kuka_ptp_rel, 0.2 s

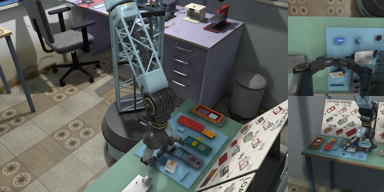R joints 29 87 33 66 -54 42 -104, 827 -147 18, -1 0 -100, -55 84 1, 7, tips 0 -17 158, 30 123 159, 0 13 160, -30 121 159. Torso joints 788. Camera 1421 -356 798, -77 20 -61, 26 97 0

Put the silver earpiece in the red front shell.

GRIP(4.0)
